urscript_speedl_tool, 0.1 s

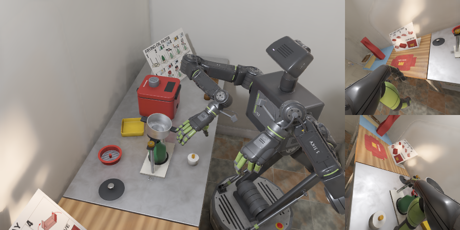R 96 885 875, -25 97 -6, -79 -23 -57, 96, tips 15 -28 114, 21 121 115, 4 122 116, -13 122 112, -33 125 83. L 240 699 570, -1 100 -1, 88 1 48, 44, tips 15 -17 124, 23 -77 125, 6 -76 125, -10 -41 66, -22 -40 59. Base. Camera 1049, 0 65 76, 100 0 0

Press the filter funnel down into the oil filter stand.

speedl(in_tool([0.040, -0.036, -0.047, 0.45, 0.19, -0.01]), a=5) # right
rq_move(0) # right
set_thumb([0.000, 0.000, 0.000]) # right
set_index([0.000, 0.000, 0.000]) # right
set_middle([0.000, 0.000, 0.000]) # right
set_ring([0.000, 0.000, 0.000]) # right
set_little([0.000, 0.000, 0.000]) # right
speedl(in_tool([0.000, -0.007, 0.003, 0.00, 0.00, 0.00]), a=5) # left
rq_move(136) # left
set_thumb([0.000, 0.000, 0.000]) # left
set_index([0.000, 0.000, 0.000]) # left
set_middle([0.000, 0.000, 0.000]) # left
set_ring([0.000, 0.000, 0.000]) # left
set_little([0.000, 0.000, 0.000]) # left
set_base([-0.003, 0.001, 0.01])
